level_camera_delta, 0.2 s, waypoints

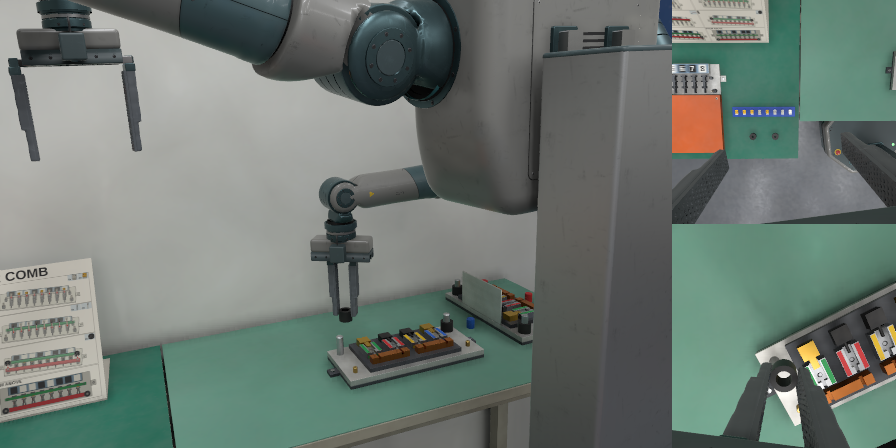R -4 485 1138, 1 100 0, 96 -1 -26, 29. L -374 73 821, 0 100 0, 88 0 48, 128. Base. Camera 608, -1 25 97, 100 5 0

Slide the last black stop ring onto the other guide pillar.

R485528487500500501471 L500500500 B500500500
